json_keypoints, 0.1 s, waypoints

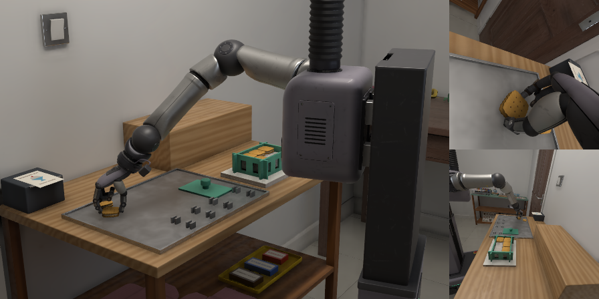R 587 -24 825, 0 0 -100, 89 46 0, 24, tips 13 14 104, 13 64 105, 6 37 60, -8 34 54. Base. Camera -209 1184 1421, 36 -89 -30, -93 -37 -1
{"arm": {"points": [587.1, -23.8, 945.0, 567.7, -34.4, 825.1, 606.8, -14.2, 825.0], "thumb": [12.8, 14.0, 104.4], "index": [12.9, 64.2, 105.1], "middle": [5.5, 36.9, 60.3], "ring": [-8.2, 34.2, 54.0]}, "base": [0.0, 0.0, 0.000]}

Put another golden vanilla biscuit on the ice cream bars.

{"arm": {"points": [545.6, -92.5, 965.3, 533.4, -101.1, 845.3, 558.1, -84.5, 845.3], "thumb": [13.8, 26.0, 102.4], "index": [13.9, 52.2, 103.1], "middle": [5.5, 36.9, 57.3], "ring": [-8.2, 34.1, 52.1]}, "base": [-0.1, 0.6, 0.000]}
